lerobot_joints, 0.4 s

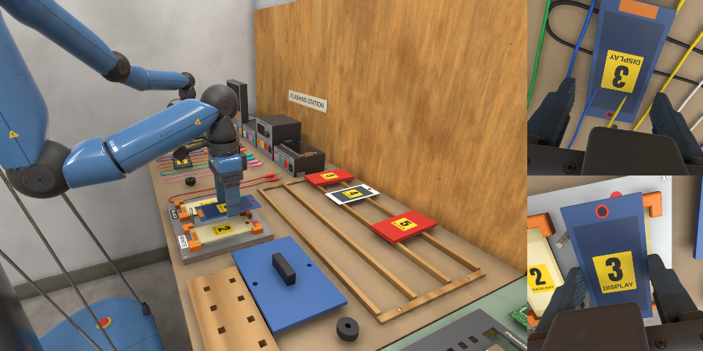R joints 5 0 110 0 -110 2, 429 -246 65, 0 0 -100, -12 -99 0, 65. L joints 27 41 40 0 -82 -21, 591 480 25, 0 0 -100, 11 -99 0, 78. Torso joints 688. Base. Camera 196 -800 405, 46 78 -42, 85 -52 -2
{"right_j1.pos": 4.9, "right_j2.pos": 0.3, "right_j3.pos": 109.6, "right_j4.pos": 0.0, "right_j5.pos": -109.8, "right_j6.pos": 2.1, "right_grip.pos": 69, "left_j1.pos": 27.3, "left_j2.pos": 41.4, "left_j3.pos": 40.3, "left_j4.pos": 0.1, "left_j5.pos": -81.9, "left_j6.pos": -21.1, "left_grip.pos": 83, "t1.pos": 688.1, "forward.pos": 0.0, "left.pos": 0.0, "turn_left.pos": 0.0}

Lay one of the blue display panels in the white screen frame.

{"right_j1.pos": 6.9, "right_j2.pos": -4.0, "right_j3.pos": 108.7, "right_j4.pos": 0.0, "right_j5.pos": -104.7, "right_j6.pos": 0.1, "right_grip.pos": 64, "left_j1.pos": 27.3, "left_j2.pos": 41.4, "left_j3.pos": 40.3, "left_j4.pos": 0.1, "left_j5.pos": -81.9, "left_j6.pos": -21.0, "left_grip.pos": 83, "t1.pos": 688.1, "forward.pos": 0.0, "left.pos": 0.0, "turn_left.pos": 0.0}
